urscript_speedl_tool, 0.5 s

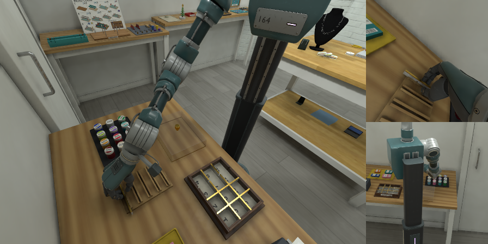R -175 552 245, 1 100 1, -81 1 -59, 12, tips 15 34 124, 24 60 126, 7 60 125, -9 41 66, -21 39 59. Base. Camera 586, 2 69 72, 100 -4 0

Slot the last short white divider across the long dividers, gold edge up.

speedl(in_tool([0.001, 0.001, 0.000, 0.00, 0.00, 0.00]), a=5)
rq_move(255)
set_thumb([0.000, 0.009, 0.000])
set_index([0.000, -0.018, -0.001])
set_middle([0.000, -0.018, 0.000])
set_ring([0.000, 0.000, 0.000])
set_little([0.000, 0.000, 0.000])
set_base([0.000, 0.000, 0.000])
